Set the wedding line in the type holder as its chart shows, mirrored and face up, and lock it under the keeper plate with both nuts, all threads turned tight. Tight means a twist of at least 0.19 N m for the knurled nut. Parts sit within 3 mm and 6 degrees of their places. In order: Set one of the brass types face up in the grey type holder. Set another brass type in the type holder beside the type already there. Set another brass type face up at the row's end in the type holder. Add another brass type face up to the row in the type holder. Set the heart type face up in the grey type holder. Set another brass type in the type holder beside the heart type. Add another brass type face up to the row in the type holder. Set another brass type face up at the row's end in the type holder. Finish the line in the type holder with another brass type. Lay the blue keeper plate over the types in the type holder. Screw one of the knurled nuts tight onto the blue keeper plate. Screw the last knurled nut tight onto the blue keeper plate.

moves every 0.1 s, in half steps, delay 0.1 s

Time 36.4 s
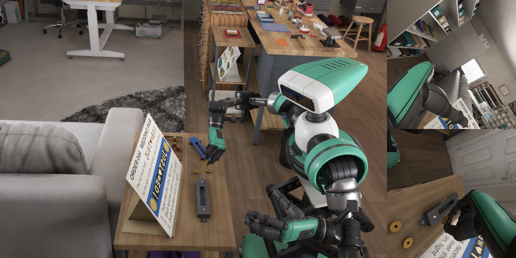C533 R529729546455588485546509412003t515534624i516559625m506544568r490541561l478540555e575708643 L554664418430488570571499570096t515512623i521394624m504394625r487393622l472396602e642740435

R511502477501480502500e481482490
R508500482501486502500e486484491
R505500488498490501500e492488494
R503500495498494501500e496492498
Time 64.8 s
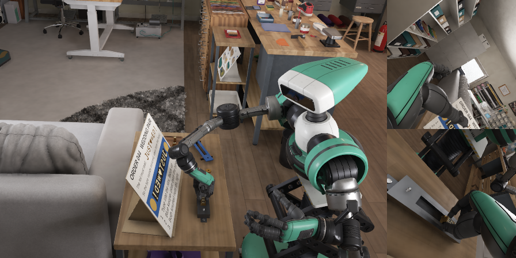C533 R523749513500596474600500501003t516535625i516560626m506544569r490541561l478540555e549699585 L554664418430488571571499570096t515512623i521394624m504394625r487393622l472396602e642740435

R500490500t500499500i500501500l500500501
R500482503500504500500t500498500i500502500
R504476510502510499500t500498500i500503500e496486522
R509478529503528500500t499495500i499505500m500500502r500500502l500500501
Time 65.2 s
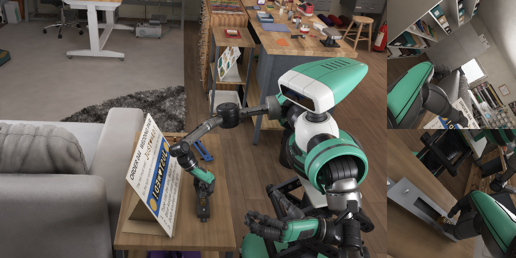C533 R523746513499596474600501499005t516533625i516561626m506544569r490541561l478540556e549698586 L554664418430488570571499570096t515512623i521394624m504394625r487393622l472396602e642740435

R516486552504550499500i499503500m500499503r500499503l500500502
R523494581506576498500m500499504l501499502
R525496598509596495500t499499499r500499503l501499502e541502671
R523496605508602493500m500500502e561490667
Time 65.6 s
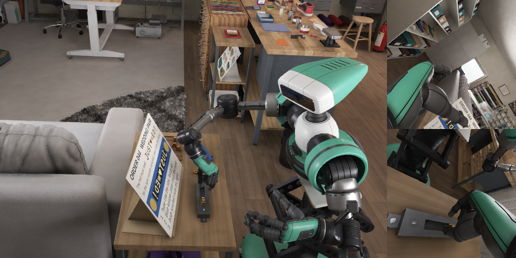C533 R526744526489597481590502457011t516528625i515565626m506543572r490541564l479539558e551698607 L554664418430488571571499570096t515512623i521394624m504394625r487393622l472396602e642740435

R517498602506602492500l500500501e577484648
R509498596505598490500e583482624
R503498591504592489500e581480602
R493498586502586490500t500501500m500500501e580482582
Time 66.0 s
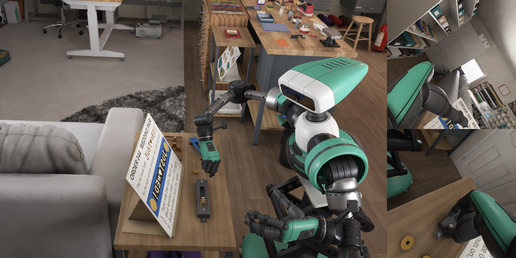C533 R530743547485599495538501408011t515528624i515565626m506543574r491540566l479539559e566695638 L554664418430488571571499570096t515512623i521394624m504394625r487393622l472396602e642740435

R485498580502582490500e574480566
R480498574501576492500
R474500568499572493500
R466498562499566493500
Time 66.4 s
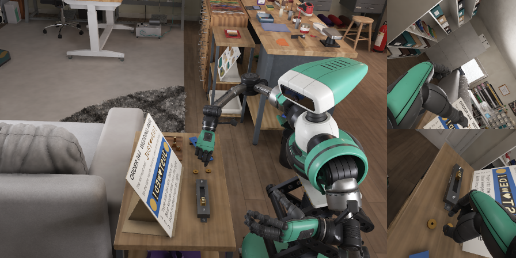C533 R527743564491600502480501402010t515529624i515565626m506543574r491540566l479539559e582691652 L554664418430488571571499570096t515512623i521394624m504394625r487393622l472396602e642740435

R459498557499560493500
R453498552498554494500
R446498547497550497500
R439498540497546497500
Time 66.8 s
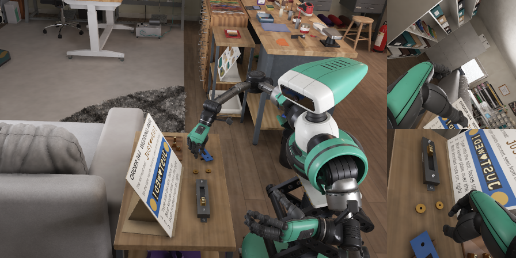C533 R518743576497600503441501419010t515529624i515565626m506543574r491540566l479539559e589690657 L554664418430488571571499570096t515512623i521394624m504394625r487393622l472396602e642740435

R433498532497540497500
R425498526499534498500
R421498522499530498500e462498478
R413498516500524500500
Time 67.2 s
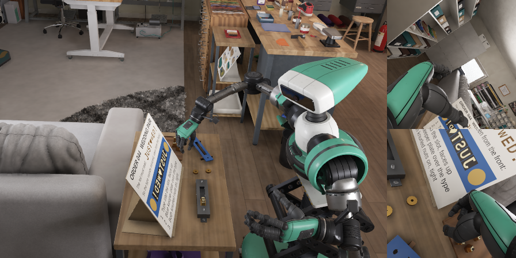C533 R503742583500600501421501439010t515529624i515565626m506543574r491540566l479539559e586691655 L554664418430488570571499570096t515512623i521394624m504394625r487393622l472396602e642740435

R409498511500520500500
R410500504500514500500
R419502499500508500500
R441510496
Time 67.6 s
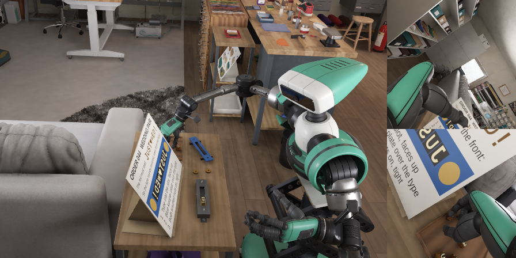C533 R484742586502600500413501450010t515529624i515565626m506543574r491540566l479539559e575691648 L554664418430489570571499570096t515512623i521394624m504394625r487393622l472396602e642740435

R465514496500502503500
R485512498
R494506500
R500502500
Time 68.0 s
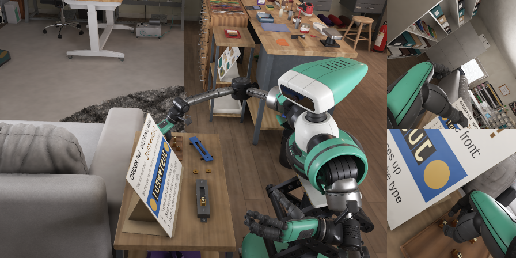C533 R478745585501600500413501452010t515529624i515565626m506543574r491540566l479539559e569693642 L554664418430488571571499570096t515512623i521394624m504394625r487393622l472396602e642740435

hold
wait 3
R498502501
R498508501
R500514503
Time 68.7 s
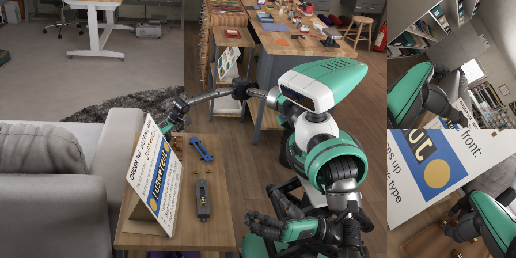C533 R478745585501600500413500451010t515529624i515565626m506543574r491540566l479539559e569693642 L554664418430488571571499570096t515512623i521394624m504394625r487393622l472396602e642740435

R500520503
R500524503
R500520500
R500510500t500502500i500496500
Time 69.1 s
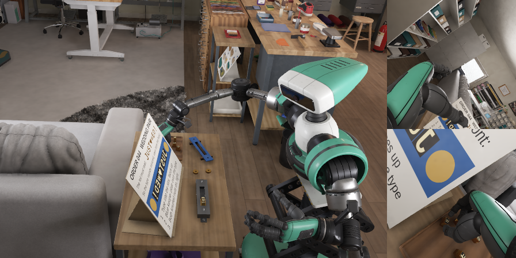C533 R477749586501600500413501451010t515529624i515565626m506543574r491540566l479539559e569695642 L554664418430488571571499570096t515512623i521394624m504394625r487393622l472396602e642740435

Rt500504500i500494500
R502500499t500504500i501494500
Rt500504500i501493500
Rt500504500i501493500
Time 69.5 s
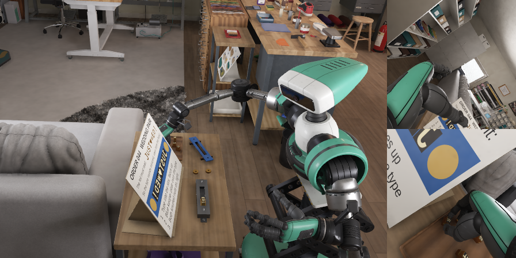C533 R477750586501600500413501451005t515532624i516560626m506543574r491540566l479539559e569695642 L554664418430488571571499570096t515512623i521394624m504394625r487393622l472396602e642740435

R500500500t500502499i500496498
R500500500t500504499i500495498m500500497r500500498l500500498
R500496500r500500497
R500488500i501497499m500500497l501500497e498488501
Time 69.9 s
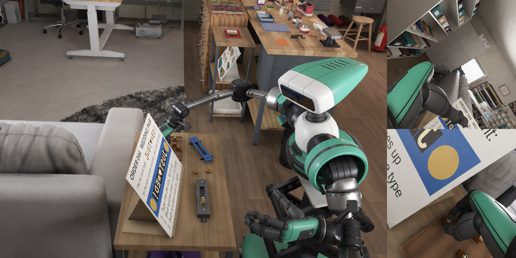C533 R477751586501600500413501451003t515532624i516558626m506543574r491540565l479539559e569695642 L554664418430488571571499570096t515512623i521394624m504394625r487393622l472396602e642740435

R500472500m500500497r499500498l501501498
R501460502
R503458500t501504499m500500497r500501498l500501499
R507466502500502500500
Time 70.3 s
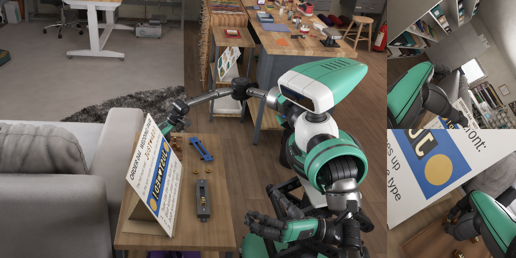C533 R477746586501600500413500451003t515533624i516558626m506544570r490540562l479540556e569693642 L554664418430488571571499570096t515512623i521394624m504394625r487393622l472396602e642740434

R525480504500506497500
R545492506500512494500
R568498504501520492500
R582498500499524490500
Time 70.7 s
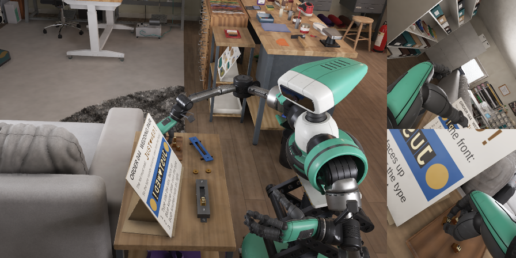C533 R483741586502600500410502456003t515533624i516559626m506544568r490541561l479540555e572691646 L554664418430488571571499570096t515512623i521394624m504394625r487393622l472396602e642740435

R586498491499524490500
R583498483499524490500
R576498471499522490500e516490512
R569498463499520490500
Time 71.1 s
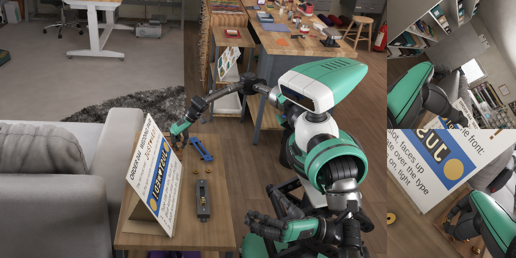C533 R500741584508600498404507472003t515533624i516559626m506544568r490541561l479540555e580690652 L554664418430488571571499570096t515512623i521394624m504394625r487393622l472396602e642740435

R561498452498518491500
R555500441498518491500
R546500431499516493500
R541498422499514493500
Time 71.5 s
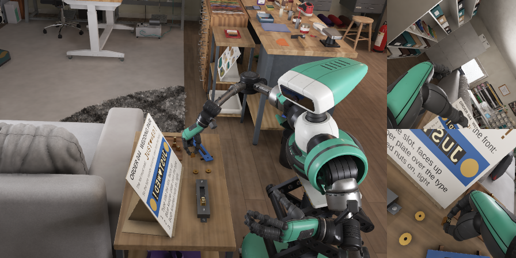C533 R513741574513599495402512486003t515533624i516559626m506544568r490541561l479540555e579689651 L554664418430488571571499570096t515512623i521394624m504394625r487393622l472396602e642740434

R534498412499512496500e442502449
R526498400499510496500e433502433
R520498389499508496500e429504419
R511498382499506496500e428506403
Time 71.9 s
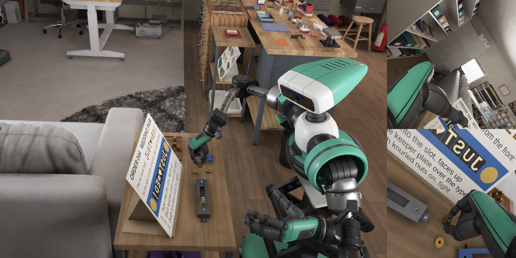C533 R520740555516598492401516495003t515533624i516559626m506544568r490541561l479540555e567690641 L554664418430488570571499570096t515512623i521394624m504394625r487393622l472396602e642740434

R504500374499504498500e433506391
R498500374500504500500e444506384
R497504394e463506400
R497510420e478506426
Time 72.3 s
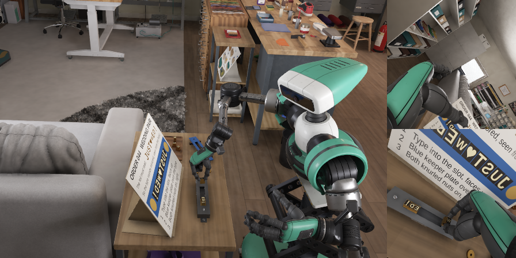C533 R521741529518598491402518499003t515533624i516559626m506544568r490541561l479540555e553692618 L554664418430489570571499570096t515512623i521394624m504394625r487393622l472396602e642740434

R497510457
R500508484
R500502497497500500500
hold
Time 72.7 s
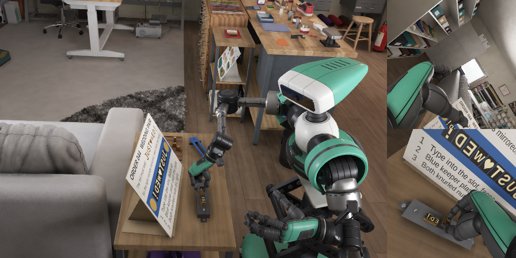C533 R520742518518598491402518499003t515533624i516559626m506544568r490541561l479540555e550693607 L554664418430488570571499570096t515512623i521394624m504394625r487393622l472396602e642740435

hold
R500500500500502500500
R503502500500506494500
R504506502500506494500
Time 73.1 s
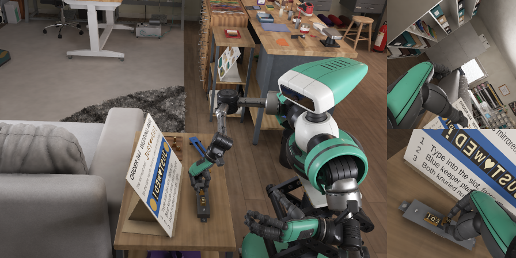C533 R520743518518598490402518499003t515533624i516559626m506544568r490541561l479540555e550693607 L554664418430488571571499570096t515512623i521394624m504394625r487393622l472396602e642740435

R504508502500504497500
R503508500
R502508499
R502510499
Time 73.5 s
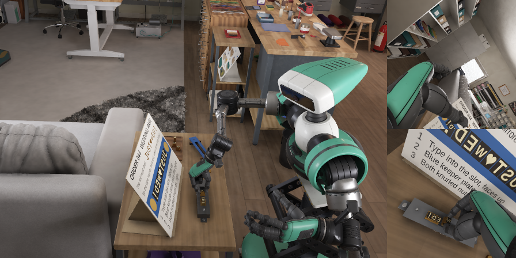C533 R521744518521597490402521503003t515533624i516559626m506544568r490541561l479540555e550694607 L554664418430488571571499570096t515512623i521394624m504394625r487393622l472396602e642740435

R503508500
R501506502
R498504501
hold
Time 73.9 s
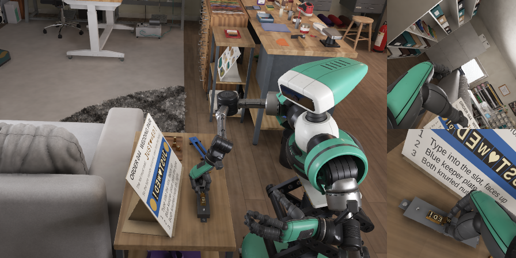C533 R522746518521597490402521503003t515533624i516559626m506544568r490541561l479540555e550695607 L554664418430488571571499570096t515512623i521394624m504394625r487393622l472396602e642740435

R500502500
R500502500500500506500
R503502500499500511500
R506504500500500516500
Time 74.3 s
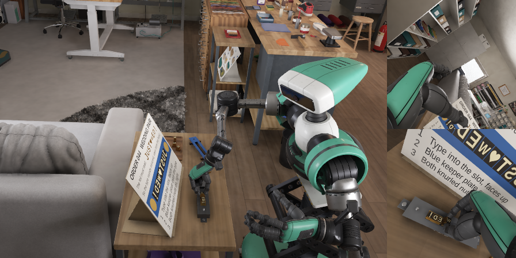C533 R521747518519598490402520502003t515533624i516558626m506544568r490541561l479540555e550695607 L554664418430488571571499570096t515512623i521394624m504394625r487393622l472396602e642740435

R507506499500500516500
R507506496500500516500
R506504492499500514500
R503504492502500509500
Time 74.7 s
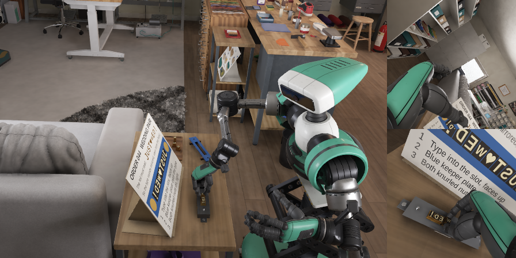C533 R522748518508599490400508503003t515533624i516558626m506544568r490541561l479540555e550696607 L554664418430488571571499570096t515512623i521394624m504394625r487393622l472396602e642740435

R503502495510500505500
R502500496511500504500
hold
Rt502504499i500496499
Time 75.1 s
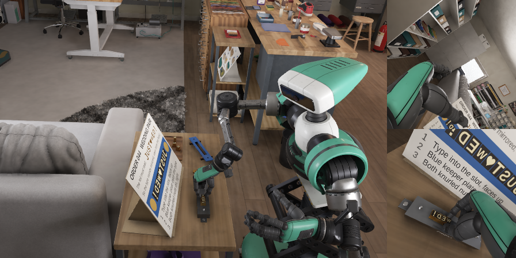C533 R522749516503600495400503503003t515533624i516559626m506544568r490541561l479540555e549695604 L554664418430488570571499570096t515512623i521394624m504394625r487393622l472396602e642740435

hold
R500500500
Rt500502499i500498499e499492498
Rt499500500i501500500
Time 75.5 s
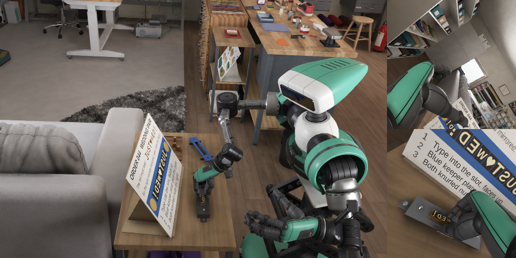C533 R522749516503600495400503503003t515533624i516559626m506544568r490541561l479540555e549695603 L554664418430488571571499570096t515512623i521394624m504394625r487393622l472396602e642740435

Rt500499500i500501500
Rt500498500i500502500
Rt500498500i499502500
Rt500497500i499503500
